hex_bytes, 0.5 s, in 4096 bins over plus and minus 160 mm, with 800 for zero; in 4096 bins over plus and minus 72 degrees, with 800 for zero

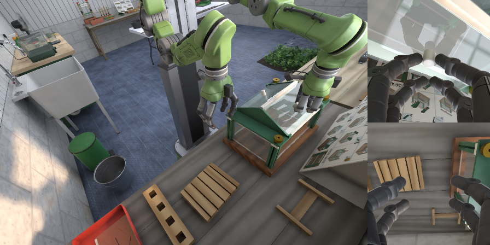R 51 382 416, 0 100 0, 80 0 59, 60, tips 18 -38 146, 18 38 146, -18 38 147, -18 -37 146. L 356 432 474, 5 98 21, 44 -21 87, 16, tips 18 16 145, 18 -16 146, -18 -8 146, -18 9 146. Base. Camera 661, -11 68 73, 99 17 0

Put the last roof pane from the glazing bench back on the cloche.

800800800800800800854800800800800800800800800800800800800800800800800800800BCB7FE8678188007F98008007A9804800854807800800800
